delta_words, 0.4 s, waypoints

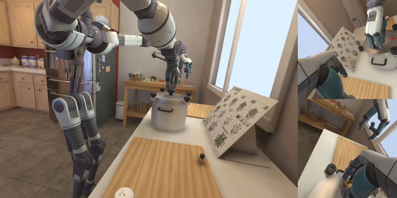R 146 138 894, -3 100 -5, 55 6 83, 20, tips 22 37 153, 34 78 154, 9 78 155. L 275 64 1115, -1 100 0, -45 0 89, 37, tips 21 -19 154, 21 -97 155, 9 -55 93. Base. Camera 1213, 2 24 97, 100 -8 0

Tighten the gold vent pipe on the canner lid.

R right 1 up 1 ccw 25 tipleft 1 close 1t500500500i500500500m500500500 L up 1 close 1t500500500i500500500m500500500 B500500500
